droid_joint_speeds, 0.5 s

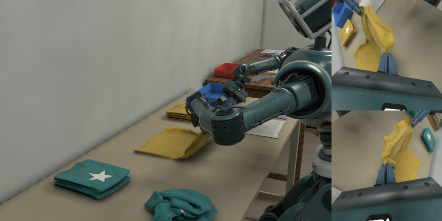R joints 78 68 -90 121 -66 48 -108, 379 -133 137, 2 71 -70, 54 58 61, 3. L joints 69 64 -79 121 107 -50 -101, 380 112 135, 2 -71 -70, -55 58 -61, 3. Torso joints 356. Base. Camera -110 1513 676, 41 -86 -30, -90 -43 0

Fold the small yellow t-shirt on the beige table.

[-0.30, 0.14, -0.11, 0.23, -0.26, -0.25, -0.54, 0.97, -0.31, 0.13, -0.12, 0.22, -0.29, 0.25, -0.51, 0.99, 0.000, 0.000, 0.000, 0.000]
